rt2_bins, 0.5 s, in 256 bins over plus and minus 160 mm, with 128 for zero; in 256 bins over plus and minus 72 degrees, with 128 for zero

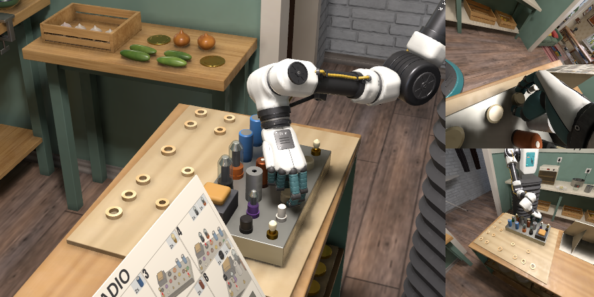R 496 -101 82, 0 0 -100, 15 99 0, 33, tips 14 22 124, 23 69 125, 6 71 125, -10 42 57, -22 42 51. Base. Camera 1064 848 882, -34 -77 -53, -91 41 0

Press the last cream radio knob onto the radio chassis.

0 128 128 136 128 128 128 154 129 130 128 128 127 128 128 126 128 128 128 132 128 126 131 128 128 128
